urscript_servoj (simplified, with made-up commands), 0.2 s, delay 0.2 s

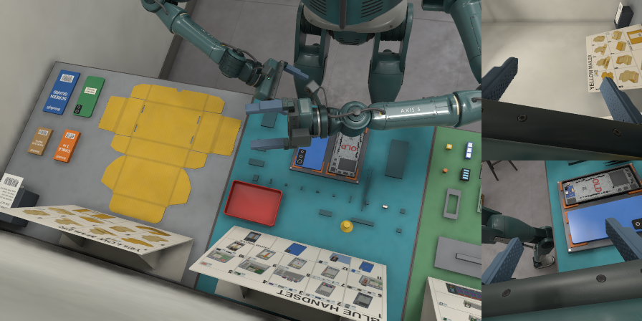R joints 31 74 -58 138 -82 37 -47, 280 -100 104, 4 82 -57, 100 -5 1, 110. L joints 82 26 -81 99 -1 1 -19, 504 -129 370, 29 -95 11, 26 -4 -96, 110. Torso joints 376. Base. Camera 830 98 1178, -28 -27 -92, -24 95 -20
right: servoj([0.5347, 1.2873, -1.0181, 2.4004, -1.4391, 0.6446, -0.8164])
right: rq_move(0)
left: servoj([1.4336, 0.4534, -1.4155, 1.7338, -0.0204, 0.0100, -0.3290])
left: rq_move(0)
set_torso([0.376])
set_base([0.000, 0.000, 0.0000])

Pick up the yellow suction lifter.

left: servoj([1.3164, 0.5473, -1.3515, 1.7927, 0.3955, -0.5024, 0.0810])
